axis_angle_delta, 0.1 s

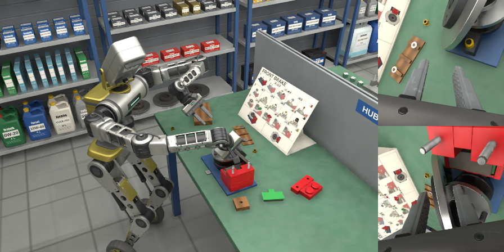R 633 -74 171, 15 60 -78, -51 -63 -59, 35. L 431 111 176, 69 5 -72, -46 -75 -48, 35. Base. Camera 947 -1215 1149, -34 74 -58, 92 39 -5

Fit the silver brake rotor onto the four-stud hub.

right position: 0.0 0.0 0.1; rotation: 0.06 -0.78 -0.62 0.1
left position: 1.9 -2.0 -1.8; rotation: 0.83 -0.14 -0.55 8.0
